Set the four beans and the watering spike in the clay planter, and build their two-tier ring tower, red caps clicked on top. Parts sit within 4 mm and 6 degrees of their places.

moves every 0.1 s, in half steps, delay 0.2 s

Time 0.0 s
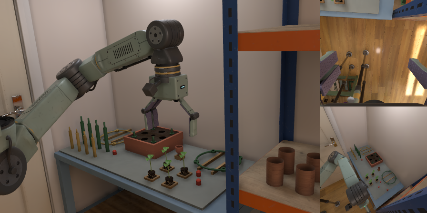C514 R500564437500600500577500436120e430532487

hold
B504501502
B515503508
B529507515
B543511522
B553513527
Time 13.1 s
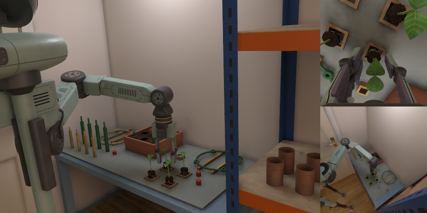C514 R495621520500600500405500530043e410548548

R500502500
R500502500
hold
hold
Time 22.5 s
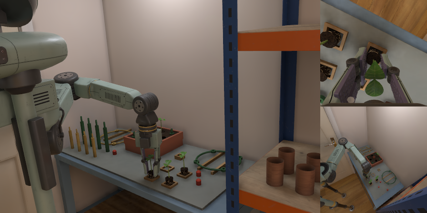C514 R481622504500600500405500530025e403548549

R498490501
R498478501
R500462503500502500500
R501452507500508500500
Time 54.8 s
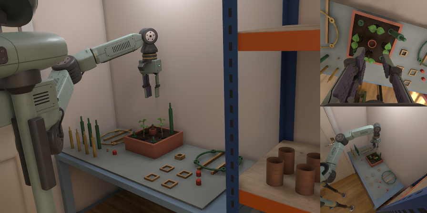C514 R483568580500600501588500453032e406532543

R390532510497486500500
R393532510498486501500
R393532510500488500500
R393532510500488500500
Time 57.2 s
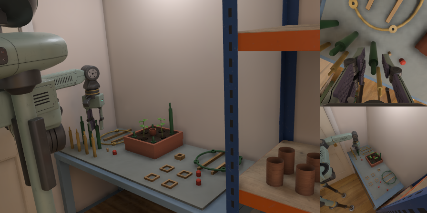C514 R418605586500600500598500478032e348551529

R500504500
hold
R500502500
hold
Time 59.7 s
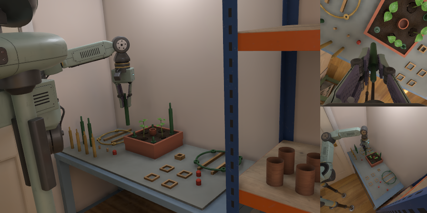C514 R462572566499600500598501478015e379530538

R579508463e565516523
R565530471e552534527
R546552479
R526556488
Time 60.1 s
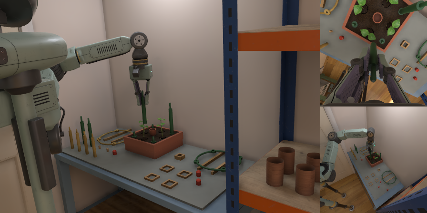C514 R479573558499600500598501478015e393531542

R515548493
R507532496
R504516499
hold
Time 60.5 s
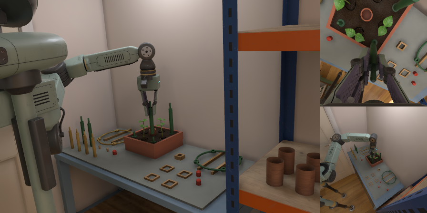C514 R483583556499600501598501478015e395536544

hold
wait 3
R499502498498500501500
R500506500
R500510500
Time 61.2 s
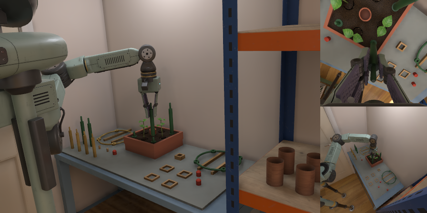C514 R483584556499600500598501478015e395536544

R500512500
R500512500
R500510500
R500512500
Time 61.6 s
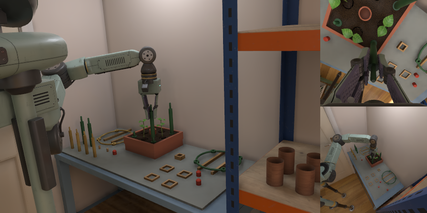C514 R484586556499600500598501478015e395537545

R500512500
R500512500
R500512500
R500512500
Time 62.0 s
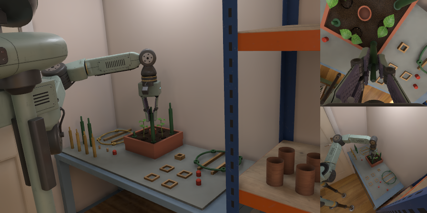C514 R483588556499600500598501478015e395538545

R500510500
hold
hold
hold
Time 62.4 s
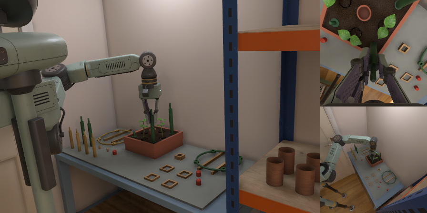C514 R484590556499600500598501478015e395539546

R500500500500500500511
hold
hold
hold
R500498500
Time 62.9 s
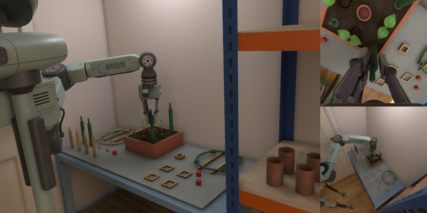C514 R484590556499600500598501478025e395539546

R500488500
R498472501500500500506
R498450501
R494434502
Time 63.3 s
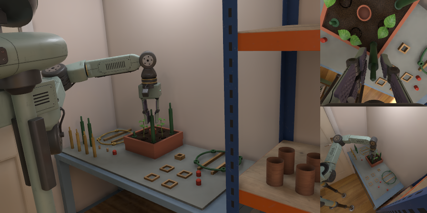C514 R483589556499600500598501478026e395538545

R488418505
R479418510
R466434519500498500500
R448460529500496500500
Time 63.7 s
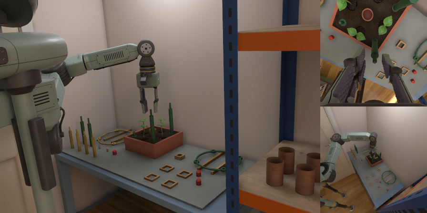C514 R482574557499600500598501478032e395532542

R430490539500494500500
R414512545500494500500
R407526548500494500500e423518487
R404532551500494500500
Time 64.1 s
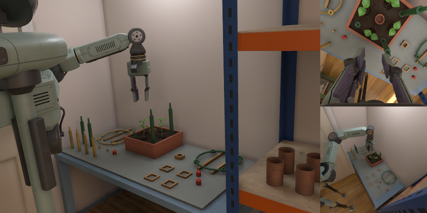C514 R470567563499600500598501481032e384532540

R405534550500494500500
R405532550500494500500
R404532551500494500500
R402532552501494502500
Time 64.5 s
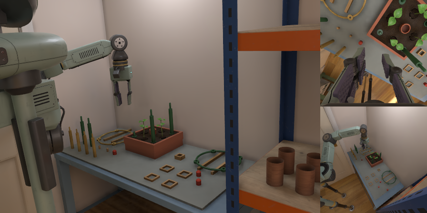C514 R450574574500600500599500486032e368537537

R404534551501494502500
R404534551500494500500
R405532550500494500500
R411530547501494502500
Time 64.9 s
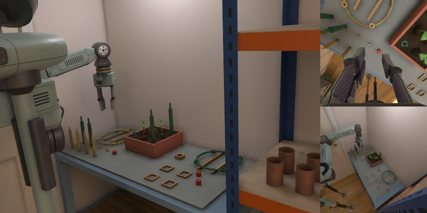C514 R429581584500600500599500490032e357543533

R425526541501494502500
R438524532
R460516521500496500500
R476508512
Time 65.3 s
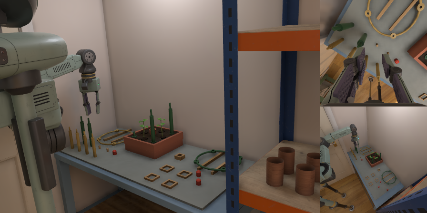C514 R413586593500600500600500494032e352547530

R490504506
hold
hold
R500508500
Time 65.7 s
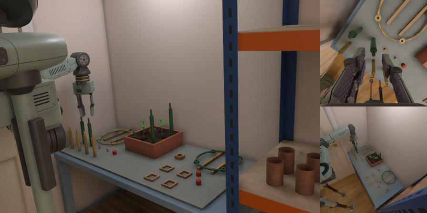C514 R407589596500600500600500495032e350548529

R500516500
R500532500
R502544499
R502552499
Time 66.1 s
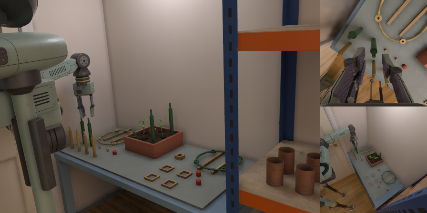C514 R407591596500600500600500495032e349550529

R500554500
R500546500
R500536500
R500522500
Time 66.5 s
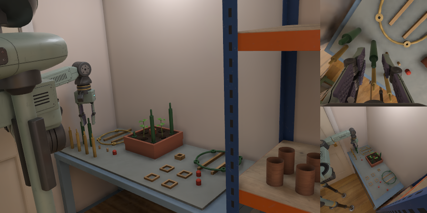C514 R407602596500600500600500495032e348555529

R500512500501500502478
hold
R500502500500500500500
hold
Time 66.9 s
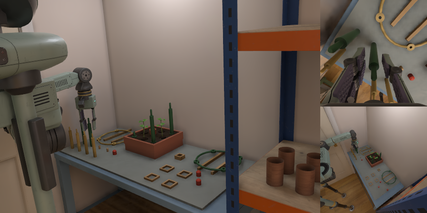C514 R407606596500600500600500495031e347557529

hold
hold
hold
hold
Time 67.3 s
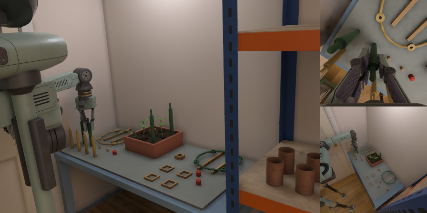C514 R407606596500600500600500495015e347557529

R502490499
R502476499
R503454500
R508438501
R524430500500496500500
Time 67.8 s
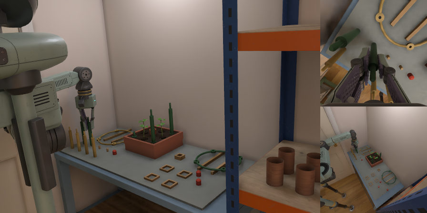C514 R407603596500600500600500495015e348555529

R543432500500490500500
R565450502500486500500
R588466504500482500500
R603484504500480500500
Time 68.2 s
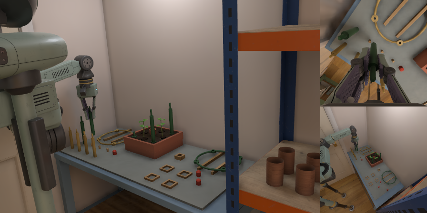C514 R414589596500600500600500500015e355547533

R610490503500478500500
R616492503500478500500
R617492505500476500500
R615494504503476500500
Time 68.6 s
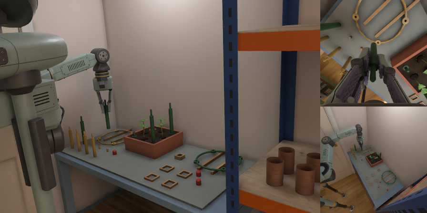C514 R436585597500600500599500515015e371544541

R615494502503476500500
R612494501502478499500
R610494503502478499500
R599498505502480499500
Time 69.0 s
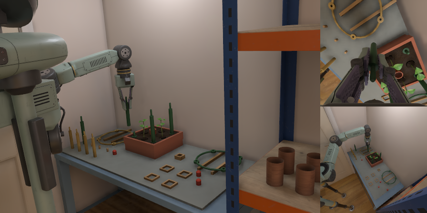C514 R460584597499600500595501532015e392542546

R579500503502484499500
R552500503502490499500
R531502502502494499500
R516502500
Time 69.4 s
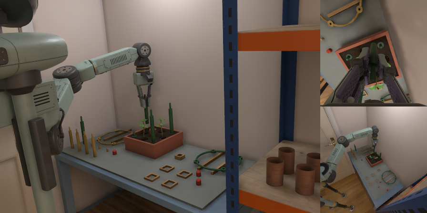C514 R479583598499600500590501544015e408542547

R506502500
hold
hold
hold
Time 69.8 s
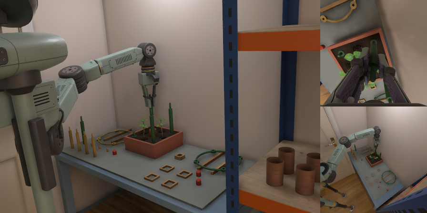C514 R482584598500600500589500546015e410542547

R500502500
R500506500
R500510500
R500510500
R500510500
R499512498
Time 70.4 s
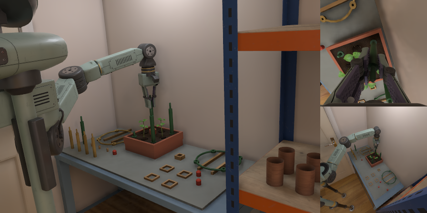C514 R482585598500600500589500546015e410543547

R500512500
R498512501
R498512501
R500512500
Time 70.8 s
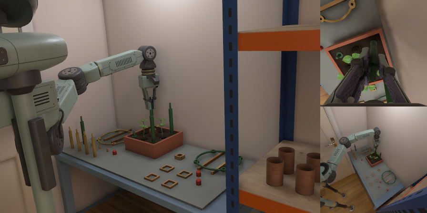C514 R482587598500600501589500546015e409544548

R500512500
R500510500
R500506500
R500502500
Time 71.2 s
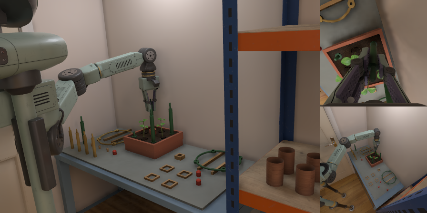C514 R482590598500600500589500546015e408545548

hold
hold
R500500500498500501511
hold
R500500500500500500500
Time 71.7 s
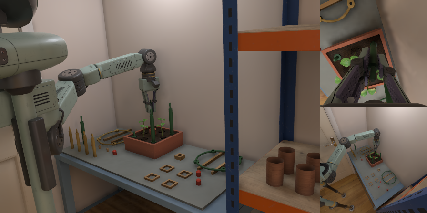C514 R482590598500600500589500546015e409545548

hold
hold
hold
R500496500
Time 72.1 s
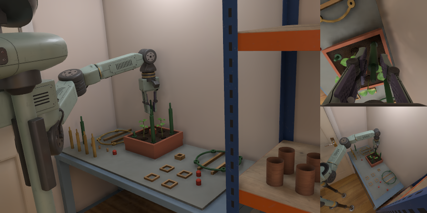C514 R482590598500600500589500546026e409545548

R500488500
R500472500
R500450500
R496430501500500500506
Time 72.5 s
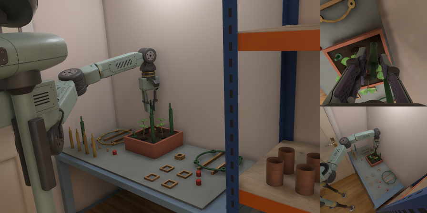C514 R482589598500600500589500546026e409545548

R490416501
R480416501500502500500
R463432503500506500500
R443460504500508500500
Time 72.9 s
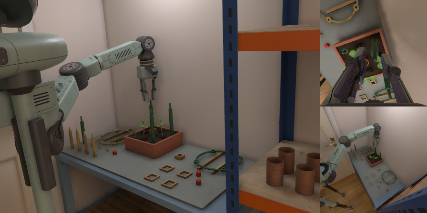C514 R480571599500600500589500545032e412537545

R420490508500508500500
R403512510500510500500
R393526510498512501500
R393530510498514501500
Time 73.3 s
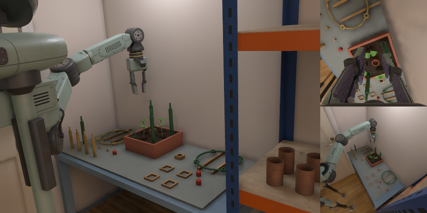C514 R464568600500600501592500540032e398535544

R390534510498514501500
R390532510500512500500
R390532510500512500500e415514478
R391532512498512501500e424514476
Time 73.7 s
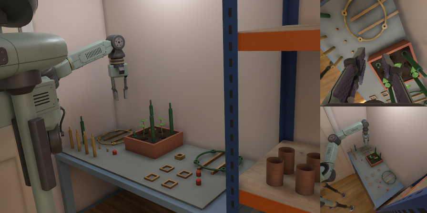C514 R441574602500600501595500530032e379539542

R390534510498512501500e428518475
R390534510500512500500
R393534510500514500500
R397530509500512500500
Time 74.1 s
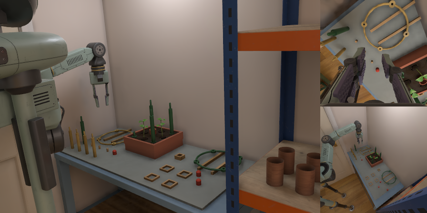C514 R421580604500600500597500523032e367541538

R411528507498510501500
R431522506498508501500
R454516505500506500500
R471512503
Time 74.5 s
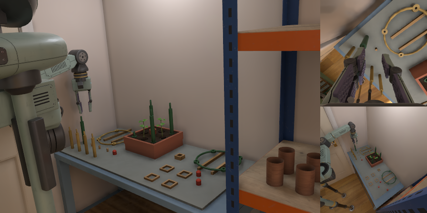C514 R400587606500600500599500514032e353547531

R487504500
hold
hold
R503508500
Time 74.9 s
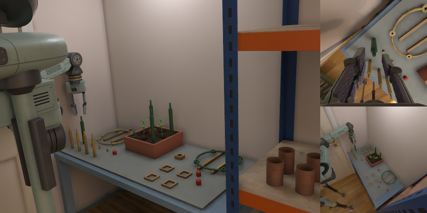C514 R396588606500600500599500513032e351548530

R501518502
R501532502
R500542500
R500552500
R500554500
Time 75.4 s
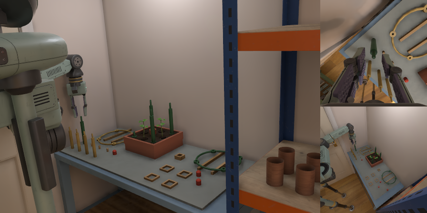C514 R396592606500600500599500513032e350549530

R500548500
R500538500
R500522500
R500512500498500501479
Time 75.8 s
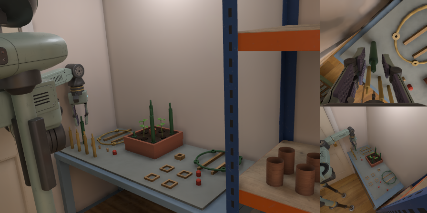C514 R396604606500600500599500513032e348555530

hold
R500502500
hold
hold
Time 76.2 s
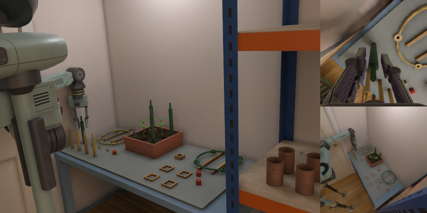C514 R396606606500600500599501513022e349556530

hold
hold
hold
R500490500
R500476500
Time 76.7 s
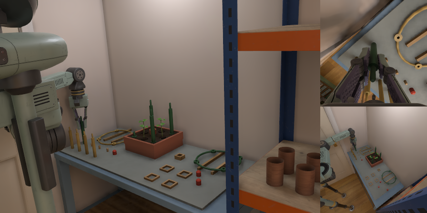C514 R396606606499600500599501513015e349556530

R502456499500502500500
R507442496
R521434490500506500500
R537434484500512500500
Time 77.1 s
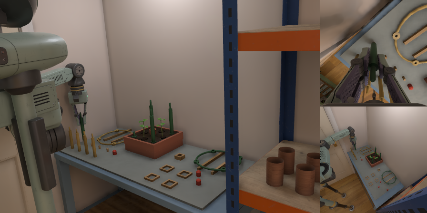C514 R397598606500600500599500512015e350552530

R559448473500518500500
R576466466500522500500
R590480460500528500500
R597488456500530500500
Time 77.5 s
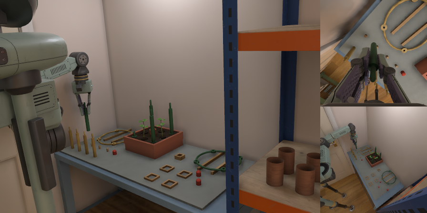C514 R408587601499600500600501500015e354546531

R601492452500532500500
R604492453500532500500
R604492453500532500500
R603492454500532500500
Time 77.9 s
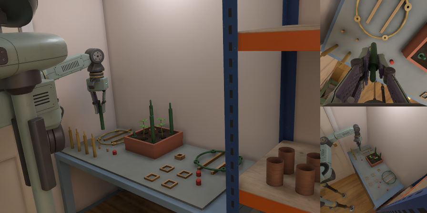C514 R429585591499600501598501478015e361545536

R598492455499530498500
R596492455499528498500
R585496461500526500500
R566500470500522500500
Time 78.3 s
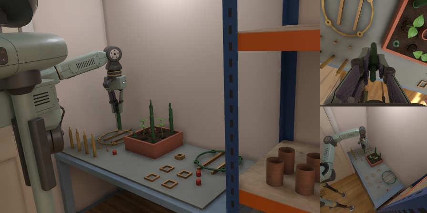C514 R448583583499600501591501459015e369544540

R546502479500514500500
R531502487499508498500
R513502494500504500500
hold
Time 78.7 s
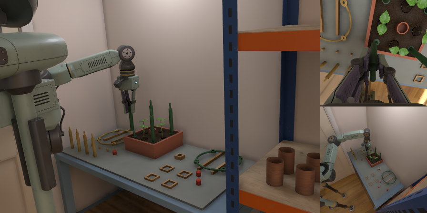C514 R461583577498600501584502447015e380543544

R500500500
hold
hold
R500502500499500498500
R500506500
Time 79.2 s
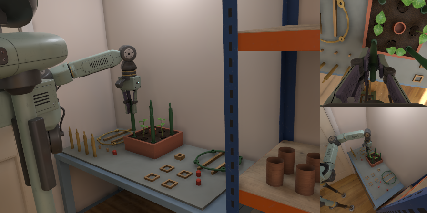C514 R462583576498600501584502446015e380543544

R498508501
R500510500
R500512500
R500512500
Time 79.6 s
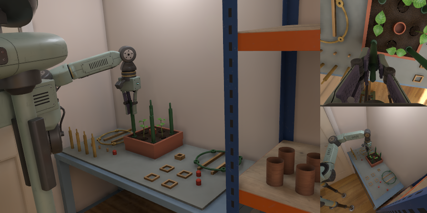C514 R462585576499600500584501446015e380544544

R500512500
R500512500
R500512500
R500512500
